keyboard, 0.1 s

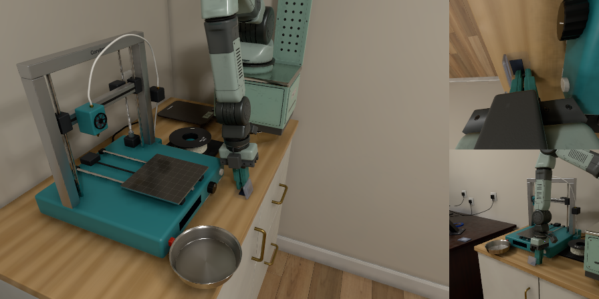R 61 543 707, 15 99 -6, -92 16 35, 7. Camera 558, 1 52 85, 100 -2 0

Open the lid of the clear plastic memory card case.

> d3 s1 z26
